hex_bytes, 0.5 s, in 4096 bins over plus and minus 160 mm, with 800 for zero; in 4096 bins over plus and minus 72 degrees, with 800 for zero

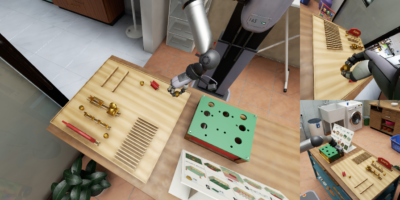R 107 578 353, 1 100 0, -99 1 -17, 18, tips 13 23 104, 20 53 105, 5 54 105, -9 36 47. Base. Camera 748, -2 88 48, 100 3 0

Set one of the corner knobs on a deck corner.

8027F37FA800800800F638008008008008008008008008008008008009DEB34889
